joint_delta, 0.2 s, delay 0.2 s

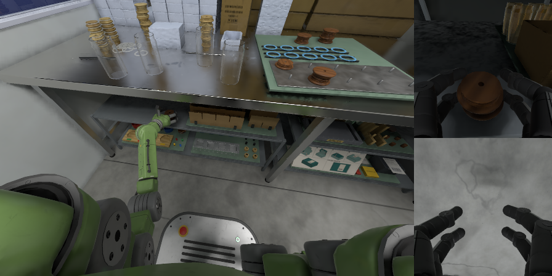R joints 84 -27 40 87 43 -124 -45, 110 -498 239, 0 0 -100, 100 8 0, 57, tips 18 -37 147, 18 37 147, -18 37 147, -18 -37 147. L joints 19 -11 51 65 48 -49 67, 700 312 468, 94 -8 -34, -9 -100 0, 45, tips 18 31 147, 18 -31 147, -18 -34 147, -18 33 147. Torso joints 194. Base. Camera 104 10 1034, 61 8 -79, 13 -99 0

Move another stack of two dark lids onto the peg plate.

R499500500500499500501501t500501500i500500500m500500500r500500500 L500501500499499500500501t500500500i500500500m500527493r500475493 B464499499
